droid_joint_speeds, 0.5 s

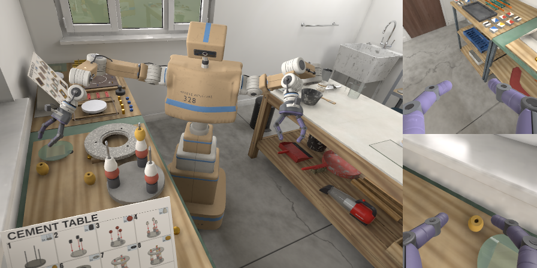R joints 133 70 -126 87 -56 -22 -139, 538 -618 967, 66 -39 -65, -51 -86 0, 61, tips 0 -39 146, 0 39 146. L joints 150 58 -112 111 -73 -3 -128, 510 373 1104, 77 -1 -64, -1 -100 0, 52, tips 0 34 146, 0 -34 147. Torso joints 382. Base. Camera 1288 48 1634, -81 -2 -59, -9 99 8

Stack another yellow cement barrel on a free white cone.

[-0.55, 0.05, 0.05, -0.22, 0.57, 0.02, -0.22, 0.51, 0.000, 0.000, 0.000, 0.000, 0.000, 0.000, 0.00, 0.00, 0.00, 0.00, 0.00, 0.00, 0.00, 0.59, 0.000, 0.000, 0.000, 0.000, 0.000, 0.000, -0.001, 0.000, 0.000, 0.000]
